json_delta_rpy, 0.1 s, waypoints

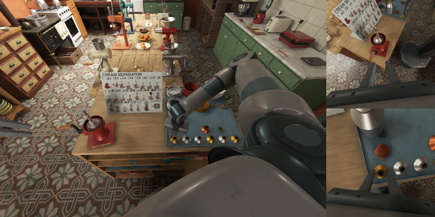R 385 -292 873, 0 0 -100, -77 -64 0, 43. L 649 315 1132, 4 -50 -86, -100 -8 0, 36. Base. Head -32 50. Camera 121 -40 1600, 54 -34 -77, -53 -85 0

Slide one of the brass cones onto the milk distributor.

{"right": {"position": {"x": 0.3, "y": 0.0, "z": 0.4}, "rotation": {"roll": 0.0, "pitch": -0.2, "yaw": -0.2}, "grip": 0.00}, "left": {"position": {"x": 0.2, "y": 0.6, "z": -0.3}, "rotation": {"roll": 0.0, "pitch": -0.1, "yaw": -0.1}}, "base": {"forward": 0.0, "left": -0.1, "turn_left": 0.0}, "head": {"pan": 0.1, "tilt": 0.0}}
